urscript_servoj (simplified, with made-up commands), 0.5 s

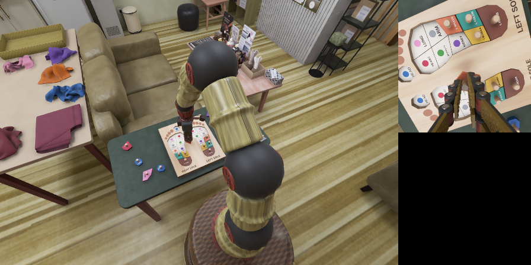R joints 8 19 35 96 -1 29 -73, 551 -73 104, 0 -1 -100, -91 41 0, 10. Torso joints 287. Base. Camera 40 154 967, 49 -28 -83, -50 -87 0
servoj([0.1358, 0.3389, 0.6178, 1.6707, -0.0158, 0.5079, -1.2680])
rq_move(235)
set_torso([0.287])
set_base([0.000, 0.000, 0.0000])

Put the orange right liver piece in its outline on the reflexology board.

servoj([-0.0209, 0.3670, 0.6400, 1.6621, 0.0054, 0.4687, -1.8430])
rq_move(244)
